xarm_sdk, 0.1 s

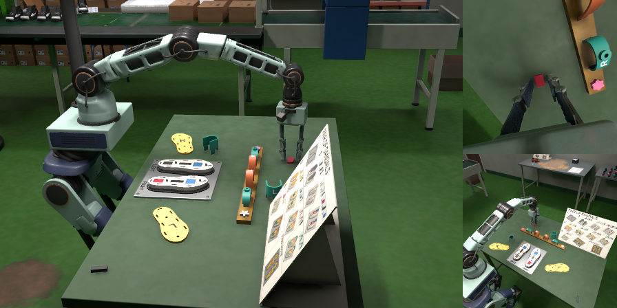R 701 -20 848, 0 0 -100, -99 15 0, 37. Base. Camera 719 -1611 1616, -12 89 -43, 99 13 -3
arm.set_servo_cartesian([701.4, -20.3, 847.6, 179.9, -0.1, -98.5])
arm.set_gripper_position(227)
base.move(0.0, 0.0, 0.0)

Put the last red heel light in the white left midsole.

arm.set_servo_cartesian([701.6, -20.2, 847.7, 180.0, -0.1, -98.5])
arm.set_gripper_position(60)
base.move(0.0, -0.3, 0.0)
